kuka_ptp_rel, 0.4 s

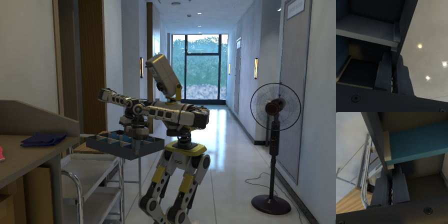R joints 113 35 -98 127 109 -102 0, 308 -156 918, 0 -31 -95, 100 0 0, 4. L joints 96 33 -83 86 88 -95 -127, 521 150 918, 14 0 -99, 0 100 0, 4. Torso joints 291. Base. Camera 1413 1085 1312, -76 -63 -15, -64 77 0

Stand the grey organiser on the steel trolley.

R: PTP_REL {A1 -0.02, A2 -0.06, A3 -0.02, A4 0.03, A5 0.00, A6 0.00, A7 0.08}
R: GRIP(0.0)
L: PTP_REL {A1 0.00, A2 0.07, A3 -0.03, A4 0.02, A5 -0.07, A6 0.03, A7 -0.06}
L: GRIP(0.1)
SET_base({forward 25.4, left -3.1, turn_left -14.76})
